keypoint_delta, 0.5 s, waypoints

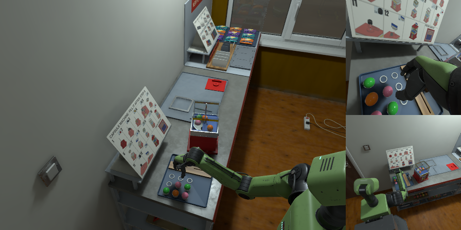R 14 1105 763, -5 99 -16, -43 12 89, 46, tips 15 16 124, 24 78 126, 6 77 126, -10 40 66. Base. Camera 1210, -1 67 74, 100 2 0

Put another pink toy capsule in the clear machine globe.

R495536475497498495492499492t500500500m500500500r500500500
